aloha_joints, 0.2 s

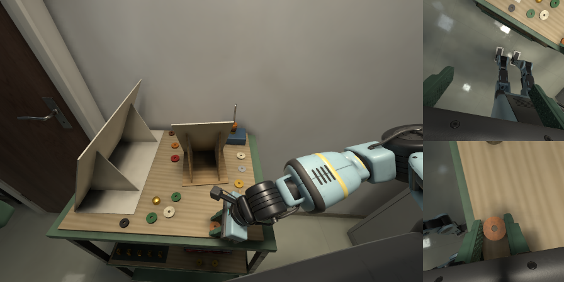R joints 94 43 -113 130 -134 44 29, 338 -68 28, 18 50 -85, 95 -32 1, 31. L joints 151 59 -91 131 -47 102 -103, 260 240 388, 0 0 -100, 0 -100 0, 110. Torso joints 483. Base. Head -12 43. Camera 139 -17 561, 72 -15 -68, -21 -98 0
[2.633, 1.035, -1.590, 2.295, -0.821, 1.779, -1.804, 1.00, 1.643, 0.759, -1.974, 2.260, -2.332, 0.760, 0.513, 0.28, 0.483, 0.000, 0.000, 0.000, -0.207, 0.747]

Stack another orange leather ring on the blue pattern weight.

[2.633, 1.035, -1.590, 2.295, -0.821, 1.780, -1.804, 1.00, 1.643, 0.759, -1.974, 2.260, -2.331, 0.760, 0.513, 0.25, 0.483, 0.000, 0.000, 0.000, -0.207, 0.747]
